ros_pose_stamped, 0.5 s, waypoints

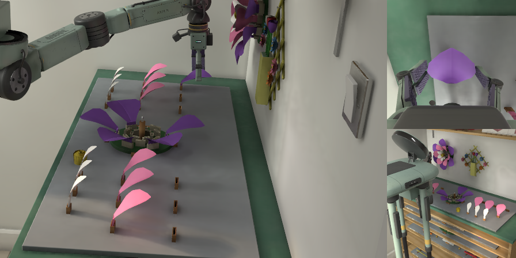R 747 464 72, 8 1 -100, 0 -100 -1, 99. Base. Camera 668 -1512 695, 4 92 -39, 100 -1 8
pose: {position: {x: 0.7472, y: 0.4639, z: 0.0719}, orientation: {x: -0.999, y: 0.001, z: -0.042, w: 0.006}}
gripper: {position: 0.0993}
base: {forward: 0.0000, left: 0.0000, turn_left: 0.000}

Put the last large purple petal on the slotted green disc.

pose: {position: {x: 0.7471, y: 0.4641, z: 0.0722}, orientation: {x: -0.999, y: 0.000, z: -0.042, w: 0.006}}
gripper: {position: 0.0934}
